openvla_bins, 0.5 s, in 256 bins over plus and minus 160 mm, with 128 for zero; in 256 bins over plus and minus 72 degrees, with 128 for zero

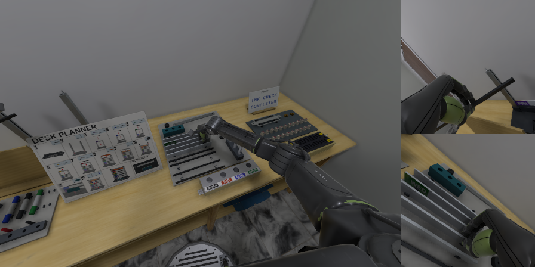R 10 36 815, 0 70 72, -35 -67 65, 0, tips 15 41 123, 24 54 126, 6 54 125, -9 40 59, -21 40 53. L -719 -4 443, -48 40 78, 74 67 11, 0, tips 15 -41 123, 24 -54 125, 6 -54 125, -10 -43 56, -22 -42 51. Base. Head -9 46. Camera 656, 0 -70 -72

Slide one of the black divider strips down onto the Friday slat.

132 102 94 128 126 125 0 128 128 128 128 128 127 128 128 128 127 129 127 127 129 126 126 110 111 124 137 121 0 128 128 129 128 128 128 128 128 128 128 128 128 128 128 128 128 128 128 128 128
